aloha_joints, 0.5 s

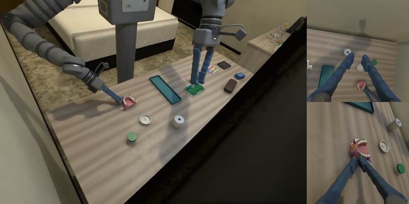R joints -14 63 -6 116 96 -50 -72, 448 -305 39, 45 56 -69, 84 -2 53, 1. L joints 100 -7 -90 45 -117 88 29, 712 -123 306, 35 -20 -91, -1 -98 21, 22. Camera 896 -529 609, -45 49 -75, 60 79 16
[1.739, -0.118, -1.575, 0.779, -2.046, 1.530, 0.501, 0.18, -0.250, 1.106, -0.110, 2.032, 1.679, -0.878, -1.253, 0.01]

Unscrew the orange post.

[1.739, -0.118, -1.575, 0.780, -2.046, 1.530, 0.502, 0.18, -0.232, 1.057, -0.076, 2.036, 1.677, -0.957, -2.350, 0.00]
